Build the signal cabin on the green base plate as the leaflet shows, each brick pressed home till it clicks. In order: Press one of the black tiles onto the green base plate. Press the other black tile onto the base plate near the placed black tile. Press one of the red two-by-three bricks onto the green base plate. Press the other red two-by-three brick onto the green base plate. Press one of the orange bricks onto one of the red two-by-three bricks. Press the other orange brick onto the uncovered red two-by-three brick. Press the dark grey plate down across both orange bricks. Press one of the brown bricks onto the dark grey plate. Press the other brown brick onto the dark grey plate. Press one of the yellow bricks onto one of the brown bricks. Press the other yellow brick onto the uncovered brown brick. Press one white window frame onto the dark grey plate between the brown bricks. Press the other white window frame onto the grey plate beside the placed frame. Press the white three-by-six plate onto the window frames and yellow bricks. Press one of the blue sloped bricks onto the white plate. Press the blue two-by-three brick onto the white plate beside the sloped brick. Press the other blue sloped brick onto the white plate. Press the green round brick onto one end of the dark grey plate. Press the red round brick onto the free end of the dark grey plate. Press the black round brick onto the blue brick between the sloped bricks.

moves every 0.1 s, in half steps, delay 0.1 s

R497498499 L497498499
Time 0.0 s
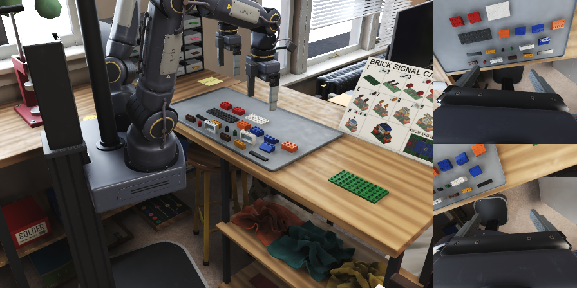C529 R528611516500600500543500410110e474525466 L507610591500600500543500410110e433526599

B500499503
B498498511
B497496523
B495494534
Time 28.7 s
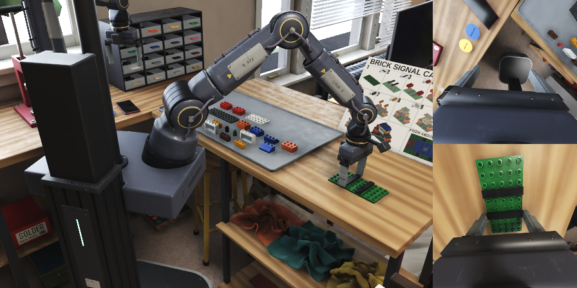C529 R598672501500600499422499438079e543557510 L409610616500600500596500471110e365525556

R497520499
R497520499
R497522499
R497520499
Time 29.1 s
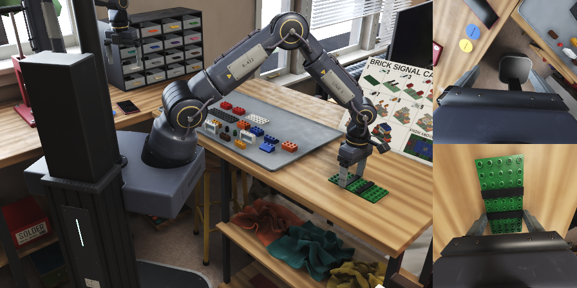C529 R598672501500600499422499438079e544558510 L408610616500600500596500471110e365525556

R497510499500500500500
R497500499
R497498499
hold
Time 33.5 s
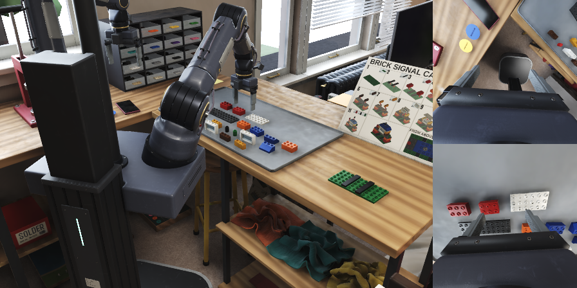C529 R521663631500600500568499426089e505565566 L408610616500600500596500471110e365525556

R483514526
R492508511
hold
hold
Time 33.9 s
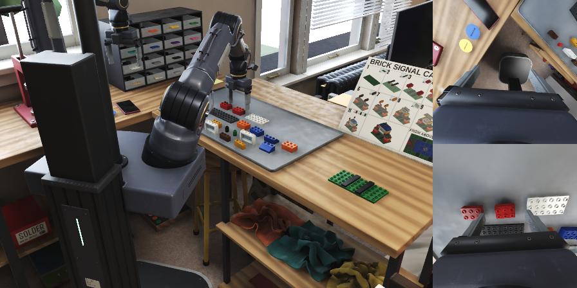C529 R518665636500600500568500426089e504568569 L408610616500600500596500471110e365525556

hold
hold
R501498497
R503498496
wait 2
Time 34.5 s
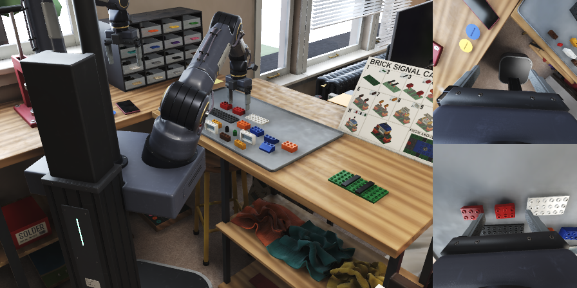C529 R518665636500600500568500426089e504568569 L408610616500600500596500471110e365525556

hold
R499500498500498500472
hold
hold
hold
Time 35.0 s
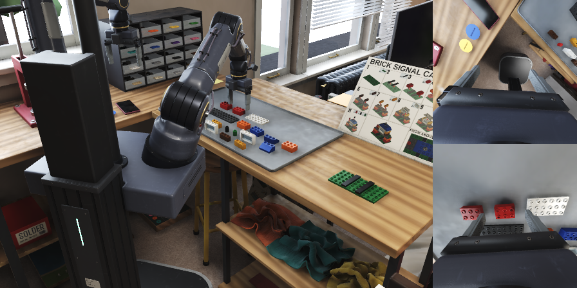C529 R518666636500600500568500427080e504568569 L408610616500600500596500471110e365525556

hold
hold
R499504498
R499516498
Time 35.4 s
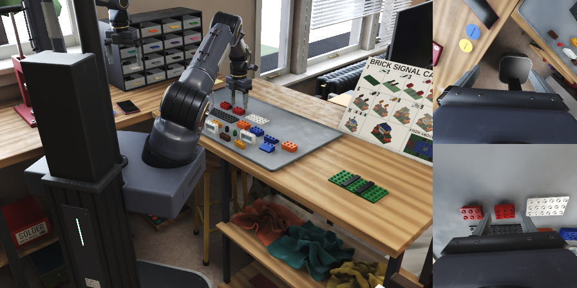C529 R518666636500600500568500427061e504568569 L408610616500600500596500471110e365525556

R501526497
R501528497
R501520497
R499510498
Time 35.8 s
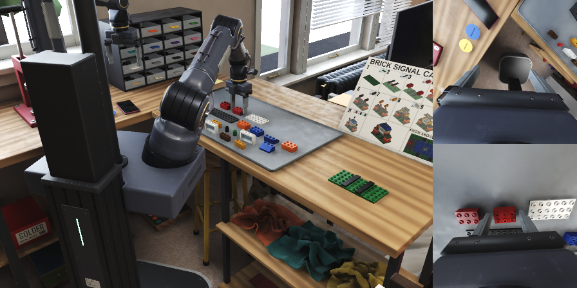C529 R518671636500600500568500427061e504571570 L408610616500600500596500471110e365525556

hold
R499498498
hold
R499498498500500500460
R499498498500500500460
R499498498500500500460
hold
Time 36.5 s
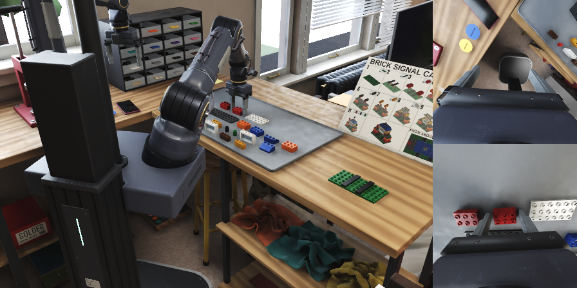C529 R518672636500600500568500427060e504572570 L408610616500600500596500471110e365525556

hold
R501498497500500500460
R501498497500500500490
R499498498500500500490
R501492497500500500490
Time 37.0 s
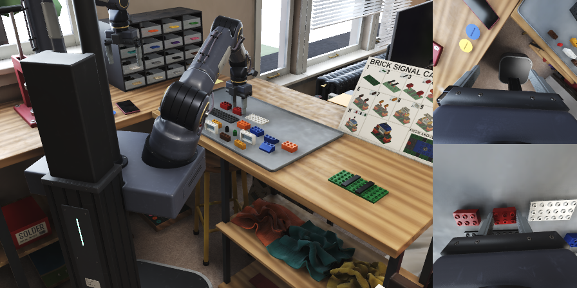C529 R518672636500600500568500427046e504572570 L408610616500600500596500471110e365525556

R502482495
R512466479500502500500
R524456457500504500500
R540454434500510500500
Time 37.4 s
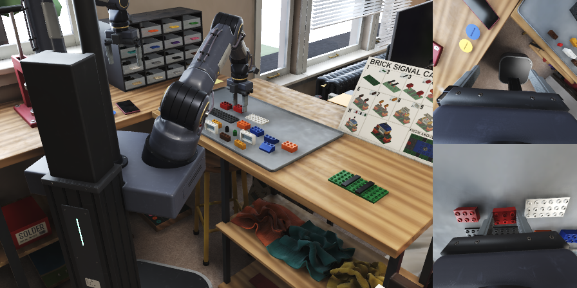C529 R520667633500600500568500426046e505569569 L408610616500600500596500471110e365525556

R549458417500518500500
R553468408500526500500e533444440
R557474406500530500500
R557480406498532501500
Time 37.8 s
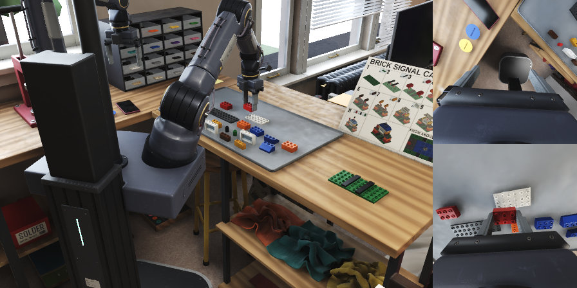C529 R532659614501600501554500416046e512553554 L408610616500600500596500471110e365525556

R557484406498532501500
R557486406500532500500
R558488403500534500500
R558490403500534500500
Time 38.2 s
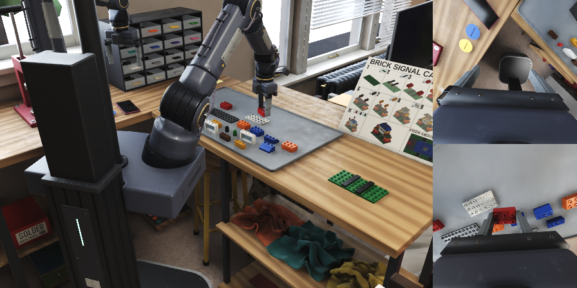C529 R544656594500600500532500405046e516545542 L408610616500600500596500471110e365525556

R557494406500532500500
R558494403500534500500
R558496403498534501500
R559496401498534501500
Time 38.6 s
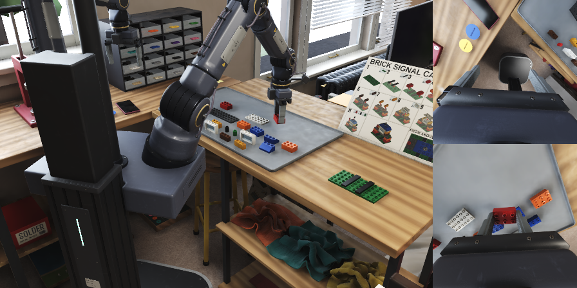C529 R554655577500600500512500401046e519542534 L409610616500600500596500471110e365525556

R556498404500534500500
R556498404500534500500
R558500403499532498500
R560500403499532498500
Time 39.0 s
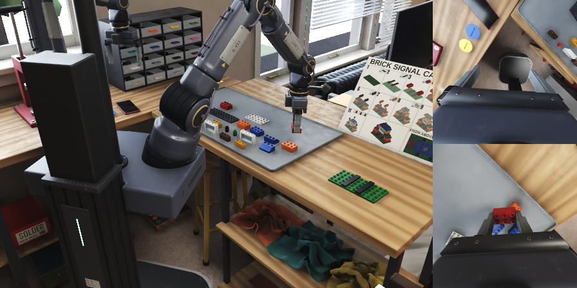C529 R568655555500600500485500401046e523540524 L409610616500600500596500471110e365525556

R558502403500534500500
R557502406500534500500
R557504406500534500500
R558506403499534498500
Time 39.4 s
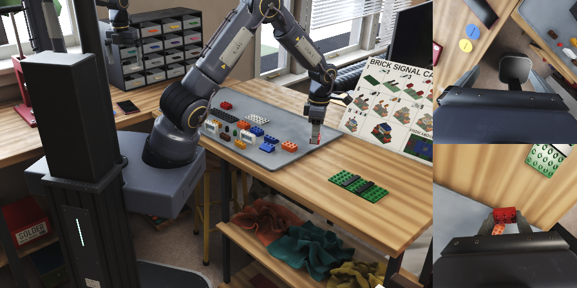C529 R580656535500600500461500408046e528542518 L409610616500600500596500471110e365525556

R559506401499534498500
R556508404500532500500
R554510405500532500500
R556512404500534500500
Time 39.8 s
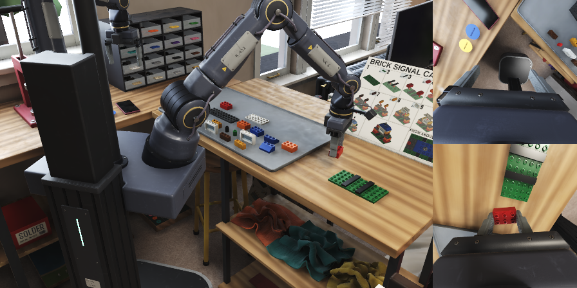C529 R592658515500600500440500420046e534547513 L409610616500600500596500471110e365525556

R555512407501532497500
R557516406501530497500
R556520409500524500500
R551524416500516500500
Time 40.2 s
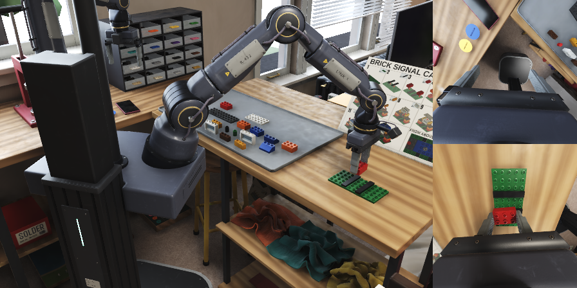C529 R604662496500600500425500434046e543556507 L409610616500600500596500471110e365525556

R542526426499508498500
R528524451499504498500
R515522471
R506516486
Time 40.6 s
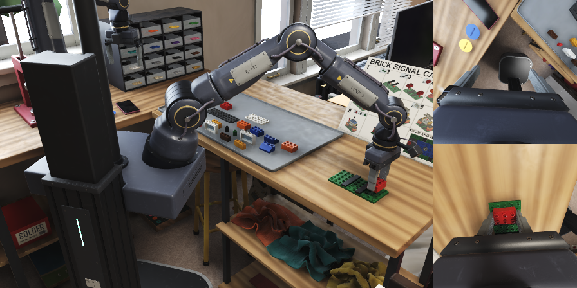C529 R611667485500600500422500438046e548564503 L409610616500600500596500471110e365525556

R502506495
hold
hold
hold
R497498499
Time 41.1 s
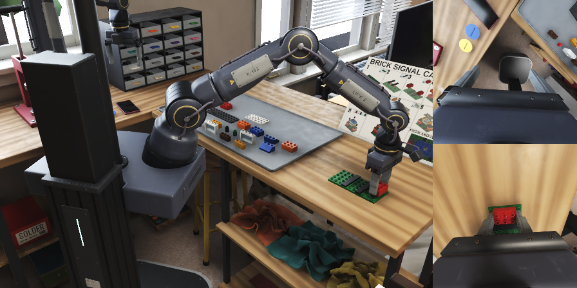C529 R612669484500600500422500438046e549566502 L409610616500600500596500471110e365525556

hold
R496498500
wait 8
R497500499
R497502499500498500500
R497504499
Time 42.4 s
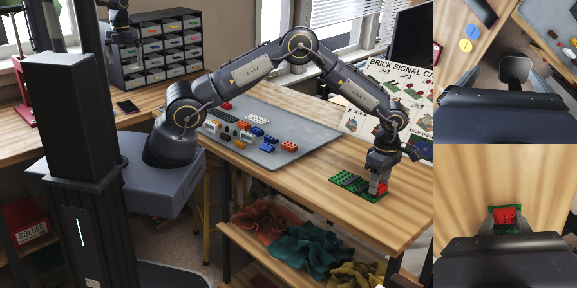C529 R611669484500600500422500437046e549566502 L409610616500600500596500471110e365525556

R497504499
R497502499
R497502499
hold
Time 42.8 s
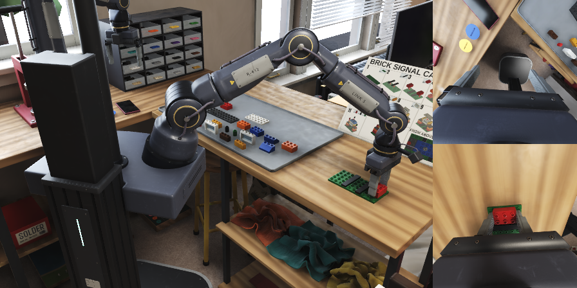C529 R611670484500600500422500437046e549566502 L409610616500600500596500471110e365525556

R497502499
R497512499
R497522499
R497530499
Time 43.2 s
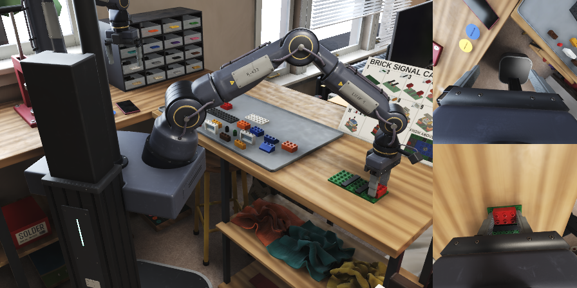C529 R611671484500600500422500437046e549567502 L409610616500600500596500471110e365525556

R497534499
R497534499
R497530499
R497516499
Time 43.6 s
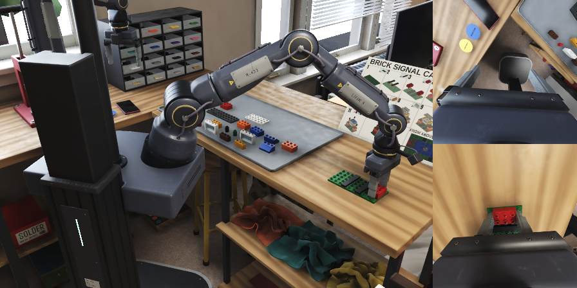C529 R611671484501600500422500437046e550568502 L408610616500600500596500471110e365525556

R497502499
R497500499
R497498499
hold
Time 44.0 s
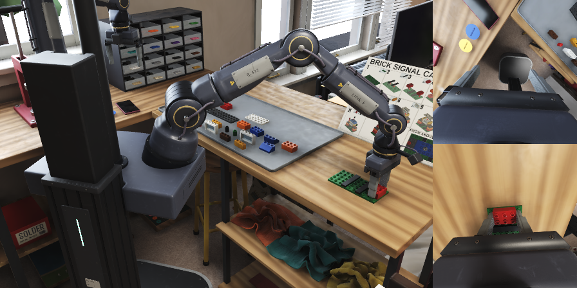C529 R611671484500600500422500437046e550567502 L409610616500600500596500471110e365526556

hold
R497498499501500502514
hold
hold
hold
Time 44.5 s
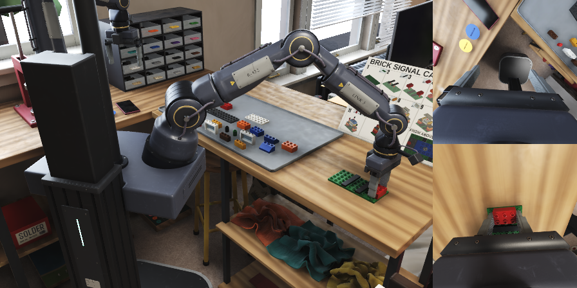C529 R611671484500600500422500437046e550567502 L409610616500600500596500471110e365525556

hold
hold
R498492501
R495480504
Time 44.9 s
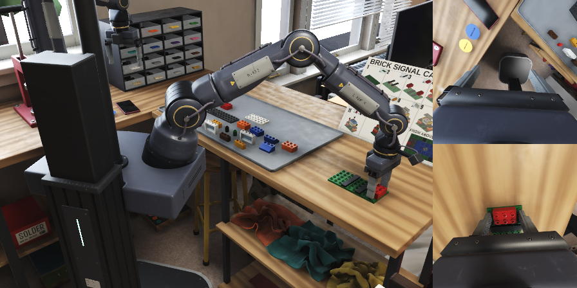C529 R611671484499600500422499437060e550567502 L409610616500600500596500471110e365525556

R485466520
R470456543499496498500
R454456566499490498500
R442462583500484500500
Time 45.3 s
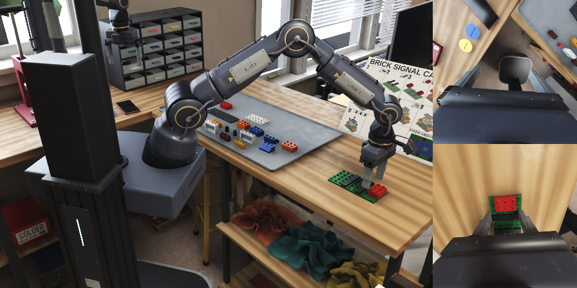C529 R608664490500600500424500435060e546562504 L409610616500600500596500471110e365525556

R437470590501480502500
R437476595500474500500
R438482592500470500500
R435486596500470500500
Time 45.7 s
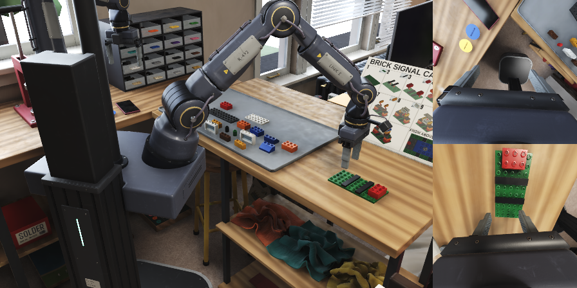C529 R595659510500600500435500424060e537550511 L409610616500600500596500471110e365525556

R437488595500470500500
R437490595500470500500
R437492595501470502500
R435492596501470502500
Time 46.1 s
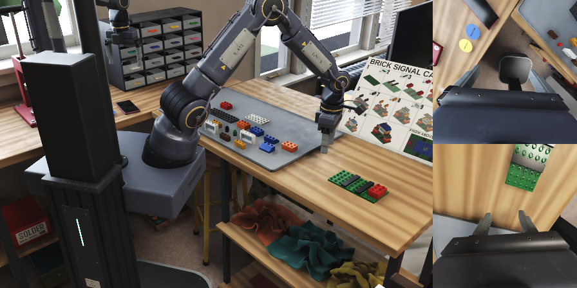C529 R582657529500600499453500412060e529543516 L409610616500600500596500471110e365525556

R437494595500470500500
R437496595500470500500
R439498594500470500500
R437498595500470500500
